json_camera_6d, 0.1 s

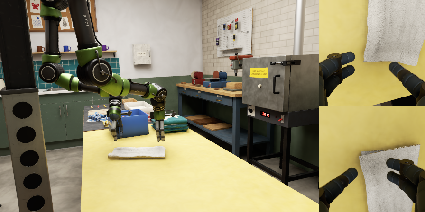R 8 160 1199, 7 100 -4, -4 -4 -100, 44, tips 0 -31 145, 12 30 146, -12 30 146. L -214 154 1209, 8 99 9, -6 9 -99, 52, tips 0 35 146, 12 -34 146, -12 -34 147. Base. Camera 1227, -4 -98 -17
{"right": {"position": [0.008, 0.160, 1.199], "rotation": [0.997, -0.070, -0.040, -0.043, -0.041, -0.998], "gripper": 0.044, "thumb": [0.000, -0.031, 0.145], "index": [0.012, 0.030, 0.146], "middle": [-0.012, 0.030, 0.146]}, "left": {"position": [-0.214, 0.154, 1.209], "rotation": [0.995, -0.070, -0.068, -0.061, 0.094, -0.994], "gripper": 0.052, "thumb": [0.000, 0.035, 0.146], "index": [0.012, -0.034, 0.146], "middle": [-0.012, -0.034, 0.147]}, "base": [0.000, 0.000, 0.000]}

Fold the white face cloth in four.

{"right": {"position": [0.009, 0.155, 1.193], "rotation": [0.992, -0.090, 0.090, 0.088, -0.023, -0.996], "gripper": 0.044, "thumb": [0.000, -0.031, 0.145], "index": [0.012, 0.030, 0.146], "middle": [-0.012, 0.030, 0.146]}, "left": {"position": [-0.214, 0.140, 1.220], "rotation": [0.995, -0.071, -0.069, -0.061, 0.112, -0.992], "gripper": 0.052, "thumb": [0.000, 0.036, 0.146], "index": [0.012, -0.034, 0.146], "middle": [-0.012, -0.034, 0.147]}, "base": [0.000, 0.000, 0.000]}
